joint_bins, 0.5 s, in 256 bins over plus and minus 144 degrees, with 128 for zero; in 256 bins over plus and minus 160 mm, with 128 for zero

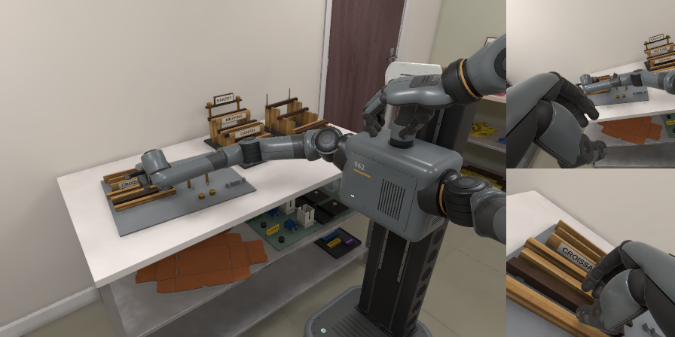R joints 47 66 -39 63 25 -94 96, 600 -665 80, 1 -25 -97, -11 -96 25, 18, tips 16 30 123, 25 64 125, 6 64 124, -14 64 121. L joints 81 76 -5 104 142 -94 19, 344 138 496, -20 -34 -92, -38 89 -25, 29, tips 17 -24 123, 26 -70 125, 6 -70 124, -15 -70 121. Torso joints 508. Base. Camera 878 453 728, -50 -72 -48, -81 59 -3

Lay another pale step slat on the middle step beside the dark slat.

128 127 128 127 127 128 128 47 128 128 128 128 128 128 128 128 128 128 128 128 128 128 128 128 128 128 128 77 128 128 128 128 128 128 128 128 128 128 128 128 128 128 128 128
